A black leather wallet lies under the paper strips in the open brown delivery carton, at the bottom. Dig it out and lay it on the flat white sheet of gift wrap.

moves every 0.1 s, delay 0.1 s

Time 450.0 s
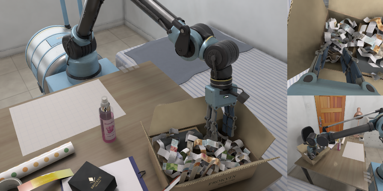C539 R561652391509595469405500470047

R496501510511500504495
R496506511515500505500
R496511511516500505500
R497518508515500505500
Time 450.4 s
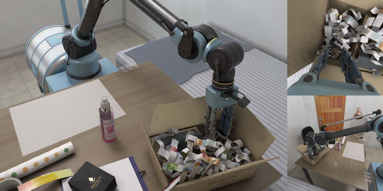C539 R560655395504599488405500470042

R498522505512500504500
R499524502508500503500
R500521500
R501515495
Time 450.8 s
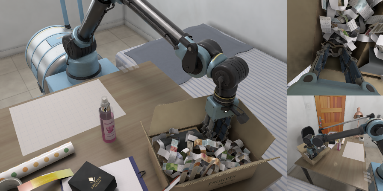C539 R560665396500600500405499470042

R503507490
R505502484
R507500480
R506500481497500499500
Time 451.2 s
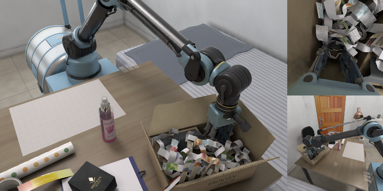C539 R562667390499600500405499470042

R505499485494500497500
R503498490488500496500
R502496495484500494500
R501495501481500494500
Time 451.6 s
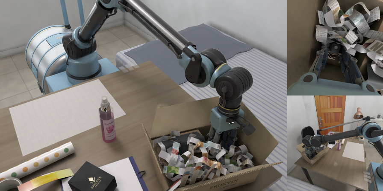C539 R563666385504599485405500470042

R499495502481500494500
R499496504482500494500
R498496505483500494500
R499497504489500496500
